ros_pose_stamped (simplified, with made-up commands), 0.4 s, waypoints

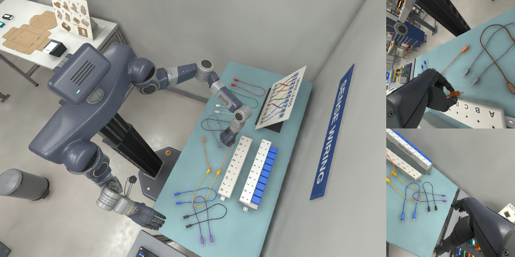R 321 -282 234, 0 0 -100, 100 0 0, 96, tips 15 -12 123, 21 106 124, 4 106 125, -13 107 122, -28 104 102. L 503 218 109, 35 -7 -93, 77 60 24, 2, tips 16 -35 124, 17 -58 126, 7 -45 62, -10 -43 56, -22 -41 51. Base. Camera 623 -216 1222, -28 35 -89, 89 43 -12
right_pose: {position: {x: 0.3213, y: -0.2818, z: 0.2343}, orientation: {x: -0.707, y: -0.707, z: 0.000, w: 0.001}}
right_gripper: {position: 0.0960}
right_thumb: {thumb_x: 0.0149, thumb_y: -0.0120, thumb_z: 0.1231}
right_index: {index_x: 0.0211, index_y: 0.1056, index_z: 0.1242}
right_middle: {middle_x: 0.0039, middle_y: 0.1063, middle_z: 0.1253}
right_ring: {ring_x: -0.0126, ring_y: 0.1067, ring_z: 0.1216}
right_little: {little_x: -0.0282, little_y: 0.1043, little_z: 0.1022}
left_pose: {position: {x: 0.5032, y: 0.2178, z: 0.1087}, orientation: {x: 0.447, y: 0.876, z: 0.048, w: 0.175}}
left_gripper: {position: 0.0018}
left_thumb: {thumb_x: 0.0162, thumb_y: -0.0345, thumb_z: 0.1242}
left_index: {index_x: 0.0167, index_y: -0.0576, index_z: 0.1256}
left_middle: {middle_x: 0.0066, middle_y: -0.0451, middle_z: 0.0624}
left_ring: {ring_x: -0.0103, ring_y: -0.0429, ring_z: 0.0558}
left_little: {little_x: -0.0219, little_y: -0.0414, little_z: 0.0509}
base: {forward: 0.0000, left: 0.0000, turn_left: 0.000}

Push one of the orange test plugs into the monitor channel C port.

right_pose: {position: {x: 0.3213, y: -0.2819, z: 0.2342}, orientation: {x: -0.707, y: -0.707, z: 0.000, w: 0.001}}
left_pose: {position: {x: 0.5399, y: 0.2234, z: 0.1119}, orientation: {x: 0.354, y: 0.895, z: -0.006, w: 0.272}}
left_gripper: {position: 0.0000}
left_thumb: {thumb_x: 0.0176, thumb_y: -0.0446, thumb_z: 0.1212}
left_index: {index_x: 0.0179, index_y: -0.0477, index_z: 0.1223}
left_middle: {middle_x: 0.0066, middle_y: -0.0446, middle_z: 0.0627}
left_ring: {ring_x: -0.0106, ring_y: -0.0426, ring_z: 0.0561}
left_little: {little_x: -0.0213, little_y: -0.0407, little_z: 0.0511}
base: {forward: 0.0003, left: -0.0004, turn_left: 0.000}
